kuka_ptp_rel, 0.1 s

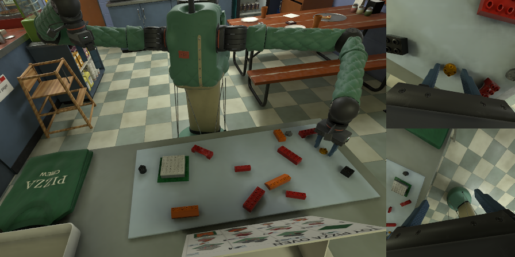R joints 115 64 -84 120 -65 109 -88, 576 -321 386, 0 0 -100, -52 -85 0, 110. L joints 106 88 -113 108 88 -82 -25, 608 651 26, 1 0 -100, -71 -71 0, 50. Torso joints 574. Base. Camera 1290 279 715, -72 -20 -66, -20 98 -8

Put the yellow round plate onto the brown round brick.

L: GRIP(10.4)
